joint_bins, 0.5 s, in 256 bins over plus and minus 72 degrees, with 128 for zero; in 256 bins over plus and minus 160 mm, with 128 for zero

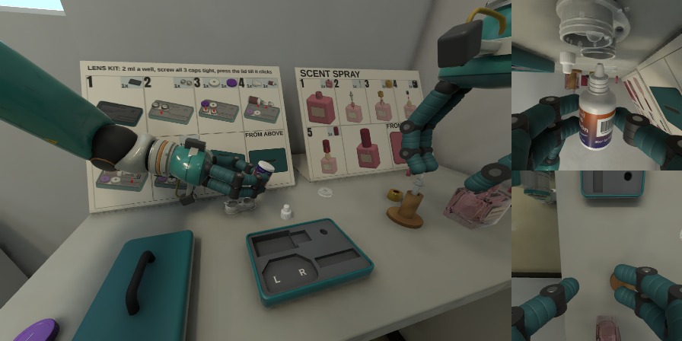R joints 102 100 -87 142 96 -75 60, 313 -289 131, -1 0 -100, 100 6 -1, 32, tips 0 -25 145, 12 24 147, -12 24 147. L joints 108 35 -127 83 -127 -46 121, 467 -95 66, -13 -95 -27, 99 -14 0, 26, tips 0 22 145, 12 -21 146, -12 -21 146. Torso joints 445. Base. Head -14 26. Camera 194 -23 216, 87 -22 -44, -25 -97 0

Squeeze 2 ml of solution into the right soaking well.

128 128 128 128 128 128 128 65 128 128 128 128 128 128 128 128 128 128 128 128 128 128 128 128 23 128 128 128 128 128 128 128 128 128 128 128 128 128 128 128
